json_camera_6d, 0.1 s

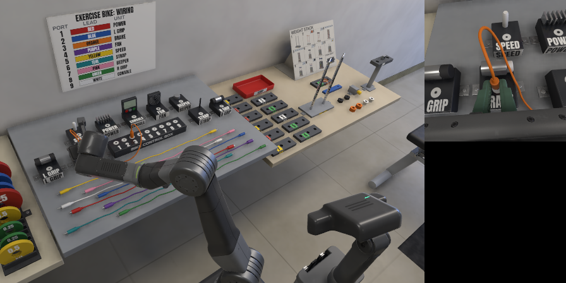R -474 36 1221, -50 12 86, 79 -34 51, 13. Base. Camera 974, 12 -73 -68
{"arm": {"position": [-0.474, 0.036, 1.221], "rotation": [-0.350, -0.934, -0.071, 0.793, -0.335, 0.508], "gripper": 0.013}, "base": [0.000, 0.000, 0.000]}

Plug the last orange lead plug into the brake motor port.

{"arm": {"position": [-0.473, 0.035, 1.222], "rotation": [-0.350, -0.934, -0.071, 0.793, -0.336, 0.508], "gripper": 0.000}, "base": [0.000, 0.000, -0.001]}
